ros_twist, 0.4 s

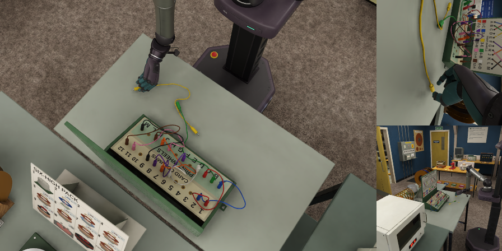R 531 -185 848, 60 -47 -64, 62 79 0, 10, tips 15 29 124, 15 64 125, 6 43 74, -10 40 66, -21 39 59. Base. Camera 914 364 2192, -25 -20 -95, -60 80 -1

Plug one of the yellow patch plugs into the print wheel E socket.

twist: {linear: {x: 0.000, y: -0.001, z: -0.033}, angular: {x: -0.01, y: -0.01, z: 0.00}}
gripper: {position: 0.010}
thumb: {thumb_x: 0.000, thumb_y: 0.000, thumb_z: 0.000}
index: {index_x: 0.000, index_y: 0.000, index_z: 0.000}
middle: {middle_x: 0.000, middle_y: 0.000, middle_z: 0.000}
ring: {ring_x: 0.000, ring_y: 0.000, ring_z: 0.000}
little: {little_x: 0.000, little_y: 0.000, little_z: 0.000}
cmd_vel: {linear: {x: 0.000, y: 0.000}, angular: {z: 0.000}}
